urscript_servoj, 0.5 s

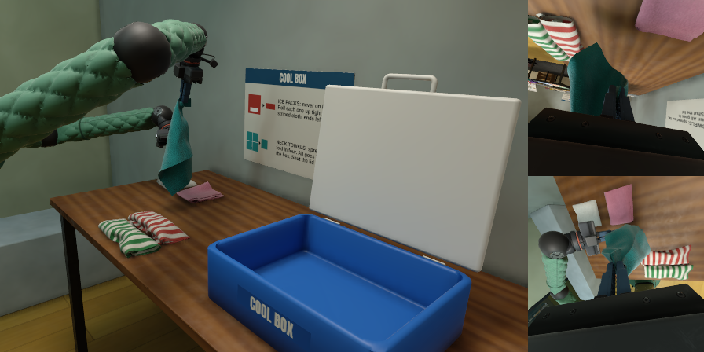R joints 132 43 -115 90 -49 81 49, 811 -221 406, 4 32 -95, -13 -94 -32, 4. L joints 83 21 -75 82 121 -65 -52, 841 -154 187, -20 -77 -61, 97 -26 0, 4. Torso joints 531. Camera -76 -1317 525, 74 61 -27, 64 -77 3
servoj([2.2965, 0.7527, -2.0084, 1.5642, -0.8539, 1.4124, 0.8541]) # right
rq_move(245) # right
servoj([1.4513, 0.3739, -1.3049, 1.4238, 2.1045, -1.1381, -0.9005]) # left
rq_move(247) # left
set_torso([0.531])

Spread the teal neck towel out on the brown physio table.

servoj([2.3100, 0.7457, -2.0032, 1.6132, -0.8582, 1.3997, 0.8874]) # right
rq_move(240) # right
servoj([1.5266, 0.4873, -1.3304, 1.5332, 2.0660, -1.2097, -0.8080]) # left
rq_move(241) # left
